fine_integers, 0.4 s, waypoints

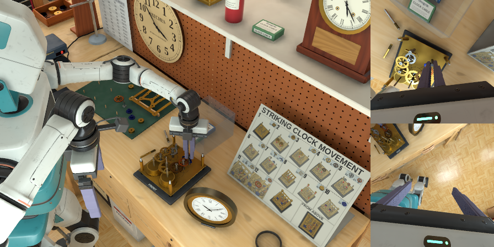R 301 -265 412, 0 0 -100, 0 -100 0, 128. L 561 99 87, 0 0 -100, 97 -24 0, 8. Base. Camera 465 -866 1199, 6 71 -70, 100 -10 -1
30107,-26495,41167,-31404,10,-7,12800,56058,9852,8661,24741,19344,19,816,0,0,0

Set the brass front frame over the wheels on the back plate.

30147,-26504,41157,-31404,10,-2,12800,56063,9855,8562,24747,19347,3,2316,-5,0,1
